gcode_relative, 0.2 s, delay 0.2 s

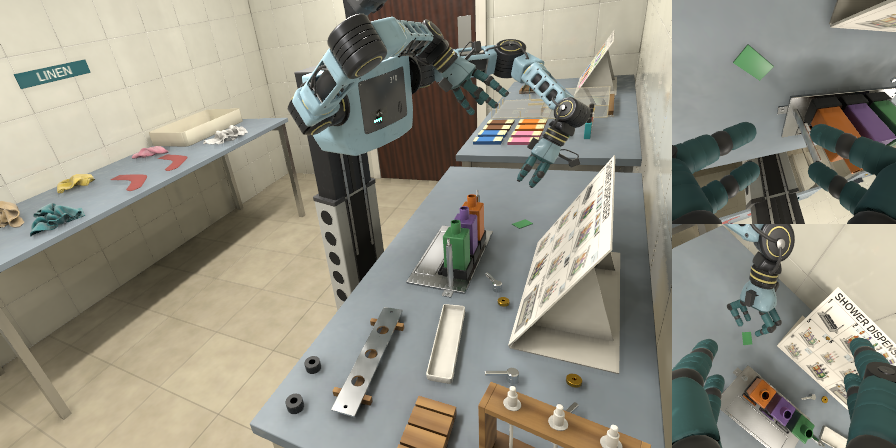R 374 92 397, 55 32 -77, 77 -55 32, 112, tips 19 -66 131, 19 66 131, -19 66 131, -19 -66 131. L 436 192 137, -37 -42 -83, 37 -89 28, 40, tips 19 27 112, 19 -29 115, -19 -28 114, -19 29 114. Base. Camera 911 -934 686, -68 57 -46, 70 69 -17

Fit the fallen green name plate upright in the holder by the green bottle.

T2 G91 G1 X2.1 Y0.8 Z-20.0 A3.4 B-5.0 C-7.3 S40.9
T2 M100 (index) 0.0 1.3 -2.3
T2 M100 (middle) 0.0 1.1 -1.8
T2 M100 (ring) 0.0 -1.3 -1.9
